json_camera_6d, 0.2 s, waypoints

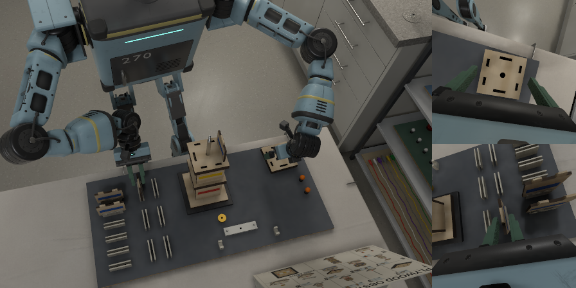R -257 120 1290, 10 91 41, -96 19 -19, 22. L 236 31 1403, -19 13 97, 95 -23 21, 110. Base. Camera 1250, 7 -53 -84
{"right": {"position": [-0.257, 0.120, 1.290], "rotation": [0.249, 0.375, -0.893, -0.963, 0.194, -0.187], "gripper": 0.022}, "left": {"position": [0.236, 0.031, 1.403], "rotation": [-0.255, -0.963, 0.084, 0.949, -0.233, 0.213], "gripper": 0.110}, "base": [0.000, 0.000, 0.000]}

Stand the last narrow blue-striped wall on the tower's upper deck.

{"right": {"position": [-0.257, 0.124, 1.296], "rotation": [0.241, 0.377, -0.894, -0.966, 0.186, -0.182], "gripper": 0.022}, "left": {"position": [0.236, 0.031, 1.403], "rotation": [-0.255, -0.963, 0.084, 0.949, -0.232, 0.213], "gripper": 0.110}, "base": [0.000, 0.000, 0.000]}
